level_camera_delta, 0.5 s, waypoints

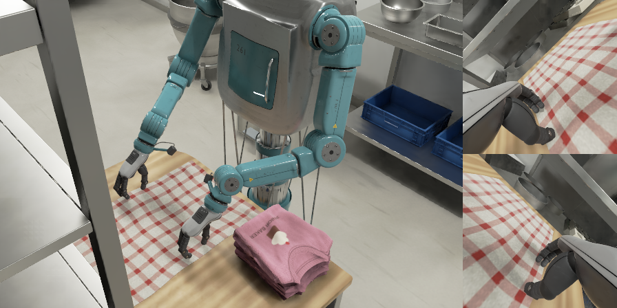R -303 1023 1103, -1 100 -3, -74 -3 -67, 46, tips 15 16 124, 21 77 125, 4 77 125. L -98 1024 877, -2 100 -1, 74 2 67, 44, tips 15 -17 124, 21 -77 126, 4 -77 125. Base. Camera 1848, 0 62 78, 100 0 0

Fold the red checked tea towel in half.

R500508500501500501499t500500500i500500500m500500500 L499508500500499500499t500500500 B500500500
